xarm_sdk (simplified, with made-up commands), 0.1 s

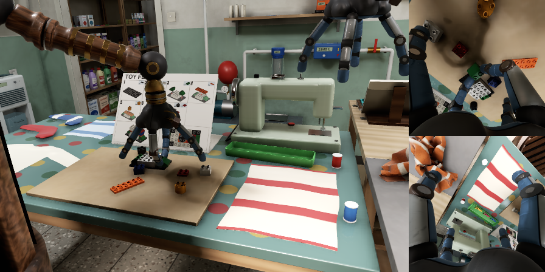R 648 -363 1102, 0 0 -100, 0 100 0, 195, tips 0 -110 179, 109 0 179, 0 109 179, -109 0 179. L 532 132 824, 0 1 -100, -94 -34 0, 25, tips 0 23 177, 128 0 170, 0 -21 176, -130 0 170. Camera -168 -441 1225, 81 48 -35, 49 -87 -5
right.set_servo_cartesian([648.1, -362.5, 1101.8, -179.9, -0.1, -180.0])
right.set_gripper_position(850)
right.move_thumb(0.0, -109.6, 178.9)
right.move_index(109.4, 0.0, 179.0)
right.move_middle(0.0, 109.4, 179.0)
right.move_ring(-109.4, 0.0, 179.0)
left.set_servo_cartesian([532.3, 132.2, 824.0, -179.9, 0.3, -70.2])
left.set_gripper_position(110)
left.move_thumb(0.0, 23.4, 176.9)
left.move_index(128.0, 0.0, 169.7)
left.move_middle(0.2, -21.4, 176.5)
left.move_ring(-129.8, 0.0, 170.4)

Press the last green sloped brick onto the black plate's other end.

right.set_servo_cartesian([647.9, -362.5, 1102.0, -180.0, -0.1, -180.1])
left.set_servo_cartesian([556.9, 154.1, 828.0, -180.0, 0.3, -74.2])
left.set_gripper_position(46)
left.move_thumb(0.0, 5.6, 166.6)
left.move_index(123.0, 0.0, 172.7)
left.move_middle(0.1, 4.2, 160.2)
left.move_ring(-128.0, 0.0, 171.7)
